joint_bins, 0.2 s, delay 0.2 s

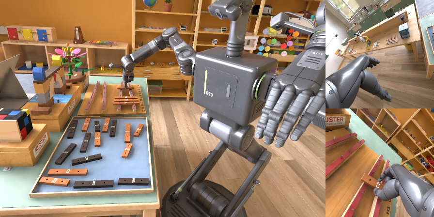R joints 69 123 -97 100 59 -67 114, 83 -741 65, -1 0 -100, -50 -86 1, 11, tips 15 28 124, 15 63 126, 7 45 67, -10 41 60, -22 41 54. L joints 98 64 -37 111 83 -113 38, 414 341 404, 0 0 -100, -100 0 0, 96, tips 15 12 123, 21 -106 124, 4 -106 125, -13 -107 122, -28 -104 102. Torso joints 212. Base. Camera 805 450 586, -60 -67 -44, -76 65 7

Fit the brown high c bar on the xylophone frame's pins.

128 125 123 126 126 131 132 21 128 124 129 127 132 129 128 128 128 128 128 128 128 128 128 128 128 128 128 128 128 128 255 128 128 128 128 128 128 128 128 128 128 128 128 128 128 128 128 128 128 128
